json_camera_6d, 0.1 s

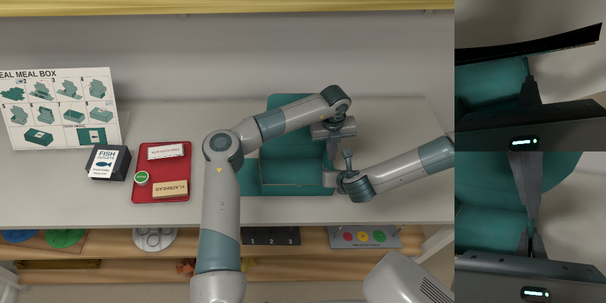R 355 69 1106, 1 -9 100, 100 0 -2, 9. L 352 14 1083, 22 59 77, 97 -13 -18, 0. Base. Camera 972, -1 -61 -80
{"right": {"position": [0.355, 0.069, 1.106], "rotation": [-0.005, -0.996, -0.094, 1.000, -0.004, -0.015], "gripper": 0.009}, "left": {"position": [0.352, 0.014, 1.083], "rotation": [0.011, -0.796, 0.606, 0.975, -0.126, -0.183], "gripper": 0.000}, "base": [0.000, 0.000, 0.000]}

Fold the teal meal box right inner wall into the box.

{"right": {"position": [0.355, 0.075, 1.114], "rotation": [-0.006, -0.996, -0.085, 1.000, -0.004, -0.015], "gripper": 0.007}, "left": {"position": [0.353, 0.025, 1.097], "rotation": [0.009, -0.795, 0.606, 0.975, -0.128, -0.183], "gripper": 0.000}, "base": [0.000, 0.000, 0.000]}
